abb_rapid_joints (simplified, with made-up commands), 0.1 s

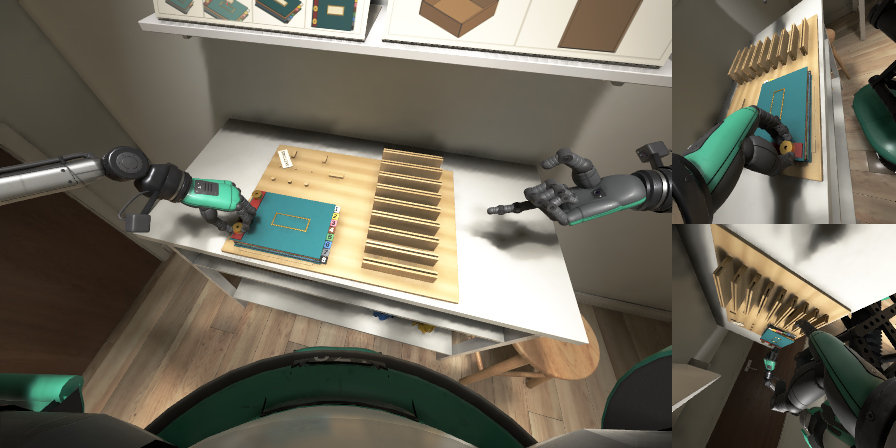R joints -11 52 25 103 -57 87 -65, 402 -306 238, 32 91 27, -7 31 -95, 56, tips 17 21 106, 26 143 97, 6 40 64, -10 38 59, -21 38 54. L joints 88 78 -107 113 110 -43 -53, 394 234 70, -1 1 -100, -29 96 1, 16, tips 15 -32 124, 23 -62 125, 6 -64 125, -10 -43 56, -22 -42 51. Torso joints 302. Base. Head 1 52. Camera 103 1 525, 55 1 -83, 2 -100 0
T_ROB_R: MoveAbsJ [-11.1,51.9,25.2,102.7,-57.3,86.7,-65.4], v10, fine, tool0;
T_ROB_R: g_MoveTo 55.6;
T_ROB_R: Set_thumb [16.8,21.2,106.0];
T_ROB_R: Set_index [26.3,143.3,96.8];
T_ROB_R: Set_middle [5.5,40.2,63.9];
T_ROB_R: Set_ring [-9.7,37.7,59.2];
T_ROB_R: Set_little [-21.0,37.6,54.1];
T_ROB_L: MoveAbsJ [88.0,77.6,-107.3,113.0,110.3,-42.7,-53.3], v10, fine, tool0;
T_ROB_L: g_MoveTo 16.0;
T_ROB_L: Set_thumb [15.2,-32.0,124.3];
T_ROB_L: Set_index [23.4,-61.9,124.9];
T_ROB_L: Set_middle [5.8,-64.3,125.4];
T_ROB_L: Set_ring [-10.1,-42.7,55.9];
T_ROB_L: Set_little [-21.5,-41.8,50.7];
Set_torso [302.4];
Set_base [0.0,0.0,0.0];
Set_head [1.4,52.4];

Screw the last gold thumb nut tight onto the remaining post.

T_ROB_R: MoveAbsJ [-11.2,51.9,25.2,102.8,-57.2,86.7,-65.3], v10, fine, tool0;
T_ROB_R: g_MoveTo 55.5;
T_ROB_R: Set_index [26.3,142.8,96.8];
T_ROB_R: Set_middle [5.5,39.9,64.6];
T_ROB_R: Set_ring [-10.0,37.7,59.5];
T_ROB_R: Set_little [-20.4,37.5,54.2];
T_ROB_L: MoveAbsJ [85.6,69.8,-103.3,102.7,121.3,-59.2,-80.7], v500, fine, tool0;
T_ROB_L: g_MoveTo 1.0;
T_ROB_L: Set_thumb [15.0,-42.4,121.3];
T_ROB_L: Set_index [22.9,-56.6,123.6];
T_ROB_L: Set_middle [5.8,-56.5,122.7];
T_ROB_L: Set_ring [-10.6,-42.2,56.5];
T_ROB_L: Set_little [-21.1,-41.8,50.7];
Set_base [0.1,0.0,0.0];
